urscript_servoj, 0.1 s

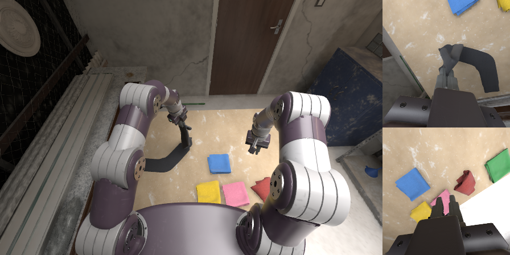R joints 14 17 51 81 -15 31 20, 423 -309 1081, -2 -14 -99, -36 -92 13, 16. L joints -12 51 8 77 13 33 -124, 581 51 1097, 17 -16 -97, -79 57 -23, 5. Torso joints 913. Base. Head 0 52. Camera 19 -1 1783, 62 0 -79, 0 -100 0
servoj([0.2396, 0.2989, 0.8828, 1.4151, -0.2654, 0.5492, 0.3545]) # right
rq_move(212) # right
servoj([-0.2099, 0.8960, 0.1410, 1.3388, 0.2191, 0.5740, -2.1633]) # left
rq_move(242) # left
set_torso([0.913])
set_base([0.000, 0.000, 0.0000])
set_head([-0.0008, 0.9060])

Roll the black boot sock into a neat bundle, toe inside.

servoj([-0.1822, 0.8989, 0.1399, 1.3241, 0.2498, 0.6075, -2.3073]) # left
rq_move(237) # left
